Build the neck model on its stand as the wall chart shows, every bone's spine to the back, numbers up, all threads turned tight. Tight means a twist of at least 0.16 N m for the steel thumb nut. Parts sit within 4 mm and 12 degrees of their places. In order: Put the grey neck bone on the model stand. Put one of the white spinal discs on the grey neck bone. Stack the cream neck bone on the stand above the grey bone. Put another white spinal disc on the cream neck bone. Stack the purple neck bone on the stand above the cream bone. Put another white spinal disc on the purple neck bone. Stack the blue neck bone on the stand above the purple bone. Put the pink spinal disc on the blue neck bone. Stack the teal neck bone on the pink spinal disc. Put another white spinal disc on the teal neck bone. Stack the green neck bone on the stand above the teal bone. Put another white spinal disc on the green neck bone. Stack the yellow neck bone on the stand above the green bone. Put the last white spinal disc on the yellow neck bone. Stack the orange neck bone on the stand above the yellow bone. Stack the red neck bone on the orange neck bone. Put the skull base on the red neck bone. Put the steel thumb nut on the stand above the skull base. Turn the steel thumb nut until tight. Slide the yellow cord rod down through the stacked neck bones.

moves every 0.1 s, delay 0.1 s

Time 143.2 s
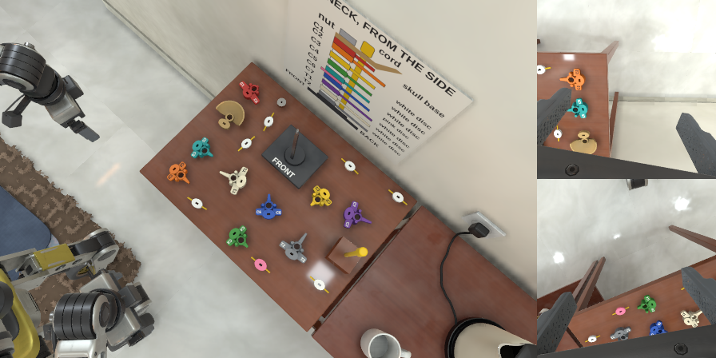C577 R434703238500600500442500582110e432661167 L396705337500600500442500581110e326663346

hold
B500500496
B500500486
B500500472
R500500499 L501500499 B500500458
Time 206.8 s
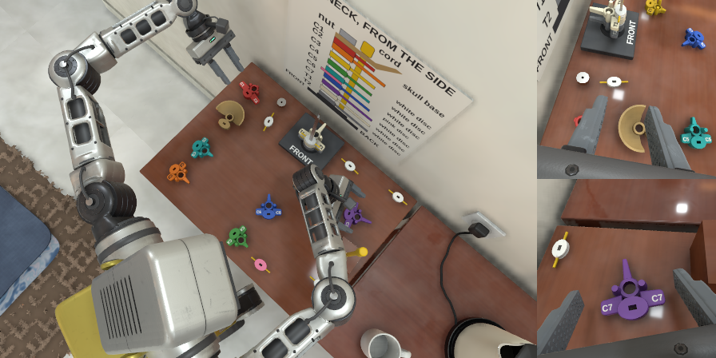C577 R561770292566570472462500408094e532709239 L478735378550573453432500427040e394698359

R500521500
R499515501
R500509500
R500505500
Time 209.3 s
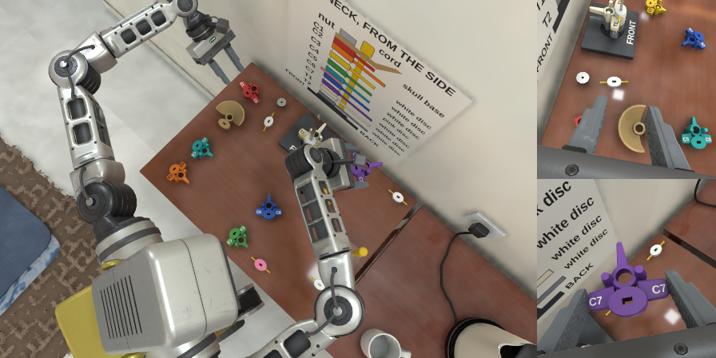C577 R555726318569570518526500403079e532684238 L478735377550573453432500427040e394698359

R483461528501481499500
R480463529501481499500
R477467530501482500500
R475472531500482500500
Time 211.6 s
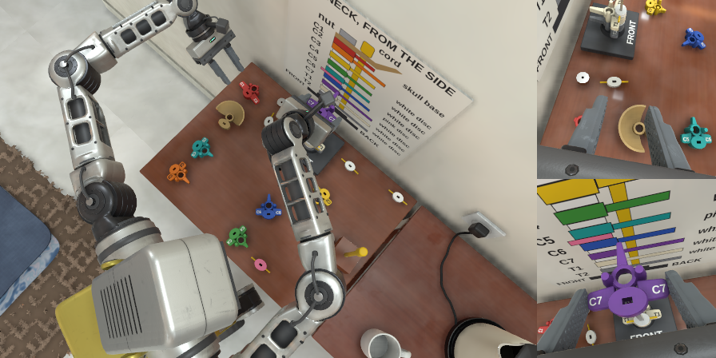C577 R532713345547569555576500435079e524682246 L478735378550573453432500427040e394698359

R500523500
R500530500
R499536500
R500544500
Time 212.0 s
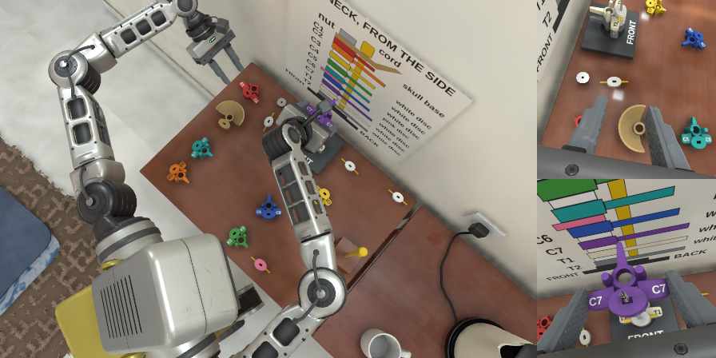C577 R532726346547569555576500435079e526689246 L478735378550573453432500427040e394698359

R500548500e502519501
R499546500e500520503
R499540500
R499534500
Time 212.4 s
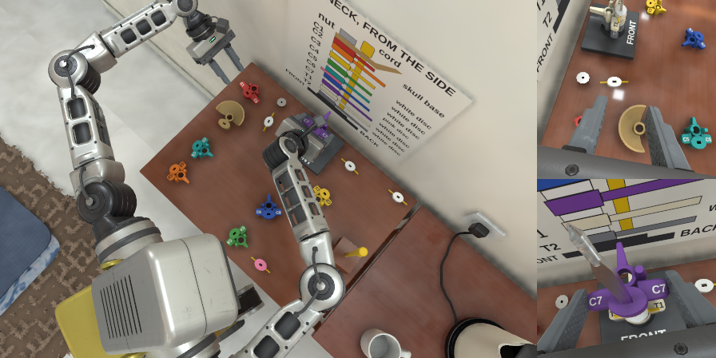C577 R532743346547569555576500435079e526696247 L478735378550573453432500427040e394698359

R499527500
R500519500
R500512500500499501515
R500506500
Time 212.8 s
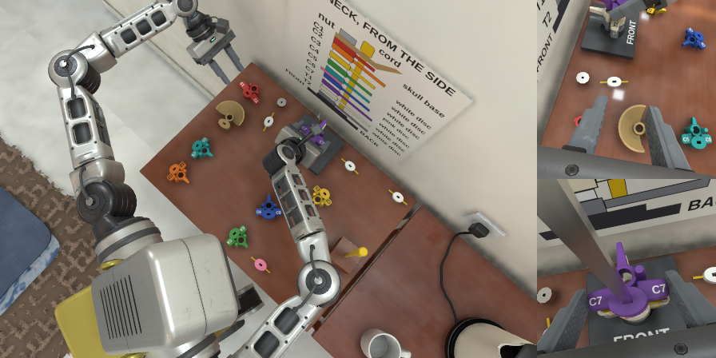C577 R532756346547569555576500435079e525702248 L478735377550573453432500427040e394698359

R500502499500500500500
hold
hold
hold
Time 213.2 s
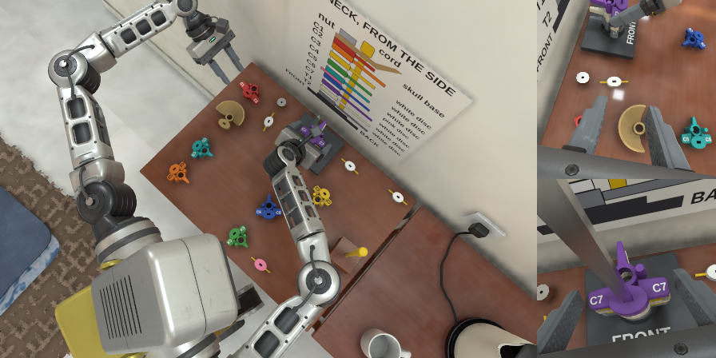C577 R532757346546570555577500436094e525703247 L478735378550573453432500427040e393698359

R495491494 L508509495501498501540
R489482486 L517518489501496501500
R486477478499501501500 L524525484502493502500
R487477470498503502500 L528530482502492502500
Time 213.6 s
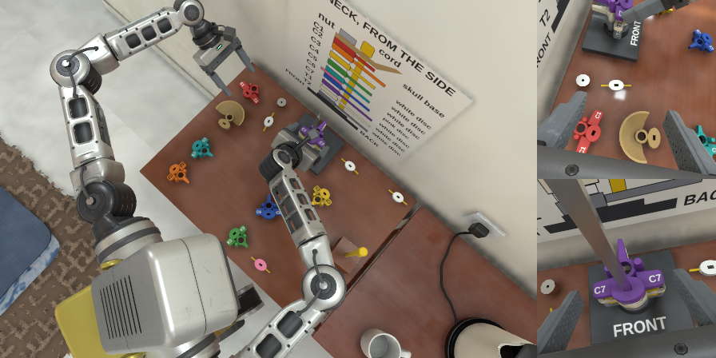C577 R529752341546570555577500436094e527701245 L483740374551574456435500424080e394698359

R492480460497504503500 L531533480502491502500
R497485451496505504500e519480472 L531534480502491502500
R501489447495506504500 L527532482502491502500
R502491446495505504500 L522530486501492502500
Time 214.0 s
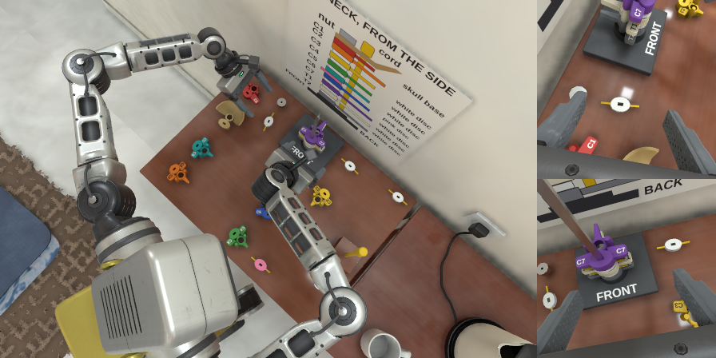C577 R526744320546575548572500430094e537691232 L498756365554578467447500415080e401700361

R503491446495504505500 L514526491501494501500
R504492446495504505500 L508521495501496501500e508501502
R504492447495503505500 L503512498e504499501
R505492447495501505500 Le502500501
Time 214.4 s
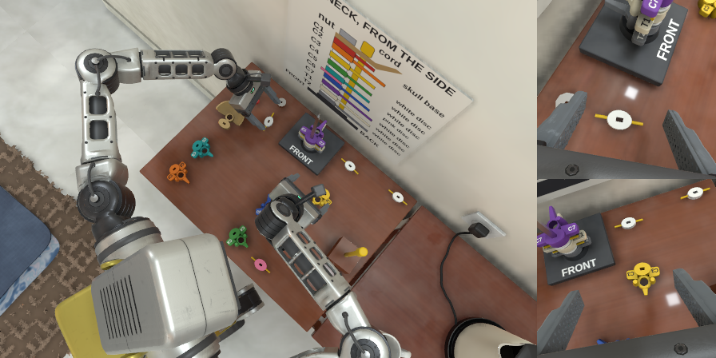C577 R528740297543581541568501427094e544687215 L502765362554579471452500412080e405701362

R508493447495500505500
R510492447495500504500
R514492449496499503500
R519493451497499502500
